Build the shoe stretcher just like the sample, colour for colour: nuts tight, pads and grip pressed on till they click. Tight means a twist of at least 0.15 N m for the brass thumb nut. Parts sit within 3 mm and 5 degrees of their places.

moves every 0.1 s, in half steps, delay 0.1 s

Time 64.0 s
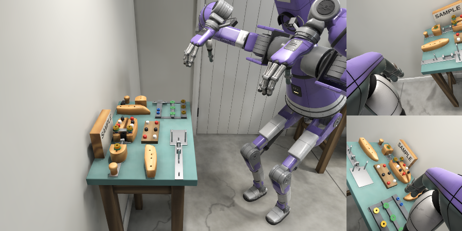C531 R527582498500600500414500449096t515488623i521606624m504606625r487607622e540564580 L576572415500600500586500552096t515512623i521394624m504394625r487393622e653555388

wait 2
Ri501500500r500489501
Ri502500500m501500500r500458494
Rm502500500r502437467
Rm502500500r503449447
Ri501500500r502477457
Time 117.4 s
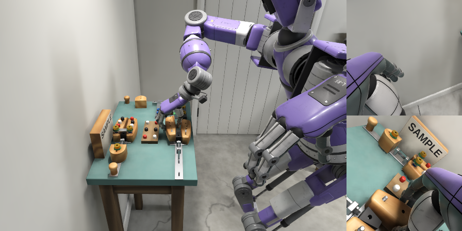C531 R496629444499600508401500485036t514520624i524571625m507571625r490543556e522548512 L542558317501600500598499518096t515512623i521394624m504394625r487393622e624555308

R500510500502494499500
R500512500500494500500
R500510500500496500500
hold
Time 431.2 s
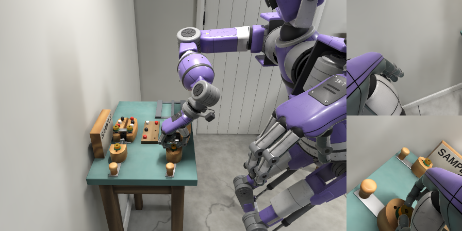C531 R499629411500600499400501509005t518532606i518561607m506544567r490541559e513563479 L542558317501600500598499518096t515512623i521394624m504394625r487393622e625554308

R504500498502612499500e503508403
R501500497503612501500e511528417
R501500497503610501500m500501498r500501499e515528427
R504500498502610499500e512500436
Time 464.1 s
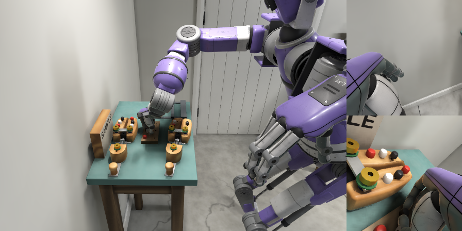C531 R472638449497600505450494587004t518532606i518559608m506544574r490540566e513557485 L542558317501600500598499518096t515512623i521394624m504394625r487393622e624554308

Ri501495498m500500497
R500490500t500505498i501494498m500500497r500500497
R500480500m500500497
R515472505i501493497m500500497r500500497
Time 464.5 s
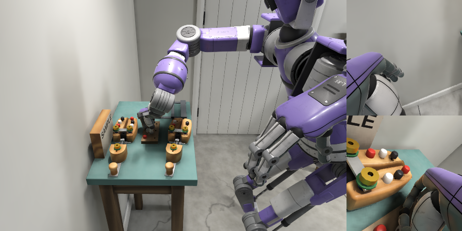C531 R472637449497600505450494587003t517533606i518559608m506544570r490540562e513556486 L542558317501600500598499518096t515512623i521394624m504394625r487393622e624554308

R535474511t501505498m500500497r500501497
R557472522
R574472527m500500497r500501497
R584472530
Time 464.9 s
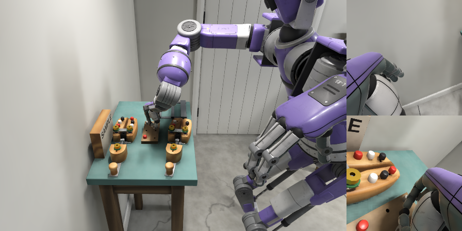C531 R481631452496600505450494587003t518533606i518558608m506544566r490541558e515551493 L542558317501600500598499518096t515512623i521394624m504394625r487393622e624554308

R587474531
R583476528m500501498r500501499e511476532
R573484524e508468518
R548502517e503478501
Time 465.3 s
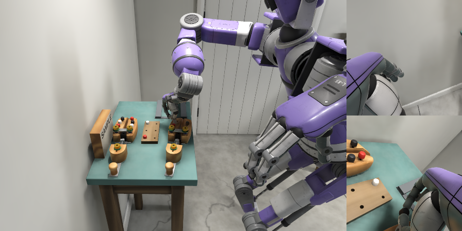C531 R498625458496600505450494586003t518533606i518558608m506544564r490542556e517546501 L542558317501600500598499518096t515512623i521394624m504394625r487393622e624554308

R523520508e498500496
R507520501e498510494
hold
hold
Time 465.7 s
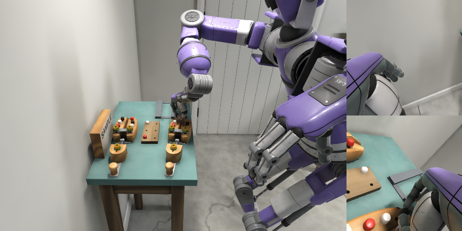C531 R503628460496600505450494587003t518533606i518558608m506545563r490543556e517546500 L542558317501600500598499518096t515512623i521394624m504394625r487393622e625554308

hold
R500502500
R499506503
R501510502
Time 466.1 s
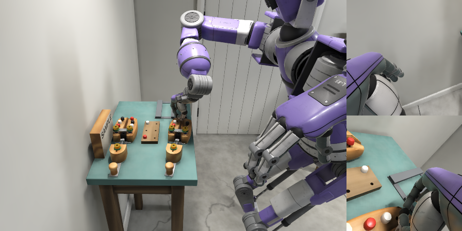C531 R503629460497600505450494587003t518533606i518558608m506545563r490543556e517547500 L542558317501600500598499518096t515512623i521394624m504394625r487393622e625554308

R500510500
R500508500
hold
hold
